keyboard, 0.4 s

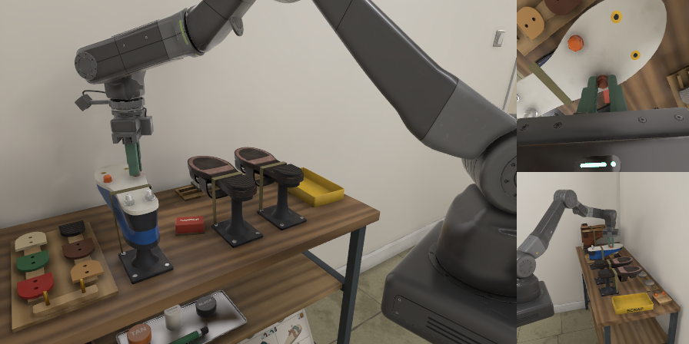R -268 279 711, 0 100 0, -12 0 99, 14. Base. Camera 452, 0 37 93, 100 -1 0

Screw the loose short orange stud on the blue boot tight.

> e2 z15
